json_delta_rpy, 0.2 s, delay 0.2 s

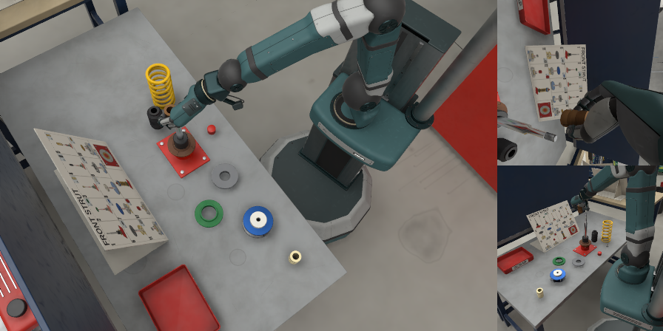R 480 -350 342, 3 -64 -77, 100 5 0, 27, tips 15 23 124, 21 65 126, 4 64 125. Base. Camera 825 138 1372, -33 -21 -92, -64 77 6

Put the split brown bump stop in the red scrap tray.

{"arm": {"position": {"x": 33.8, "y": 25.0, "z": -22.1}, "rotation": {"roll": 0.1, "pitch": 0.0, "yaw": 4.0}, "grip": 0.12}}
